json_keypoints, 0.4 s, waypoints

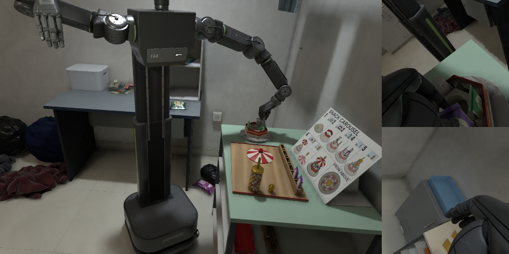R 370 -430 601, 0 0 -100, 100 0 0, 81, tips 13 -10 103, 18 89 104, 3 90 105, -11 90 102, -24 88 86. L 212 576 118, -2 13 -99, 46 88 10, 3, tips 13 -29 104, 13 -51 105, 6 -37 60, -8 -34 54, -18 -33 48. Base. Camera 1189 -438 720, -78 42 -45, 45 89 5
{"right": {"points": [370.3, -430.5, 720.7, 319.8, -430.4, 600.8, 420.4, -430.4, 600.6], "thumb": [12.5, -10.4, 103.3], "index": [17.7, 89.0, 104.3], "middle": [3.3, 89.6, 105.3], "ring": [-10.5, 89.9, 102.2], "little": [-23.7, 87.8, 85.8]}, "left": {"points": [215.2, 561.1, 236.9, 217.6, 586.4, 119.1, 207.2, 566.2, 116.7], "thumb": [12.7, -28.7, 104.5], "index": [13.0, -51.3, 105.2], "middle": [5.6, -37.0, 60.4], "ring": [-8.0, -33.6, 53.6], "little": [-17.8, -32.9, 48.5]}, "base": [0.0, 0.0, 0.000]}

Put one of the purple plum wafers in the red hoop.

{"right": {"points": [370.0, -430.8, 720.7, 319.3, -430.7, 600.9, 419.9, -430.6, 600.6]}, "left": {"points": [221.7, 560.2, 226.8, 219.8, 587.0, 109.4, 210.4, 569.0, 107.2], "thumb": [12.4, -31.9, 103.9], "index": [12.9, -48.3, 104.4], "middle": [5.6, -36.9, 60.2], "ring": [-8.0, -33.7, 54.2], "little": [-17.6, -32.9, 48.3]}}
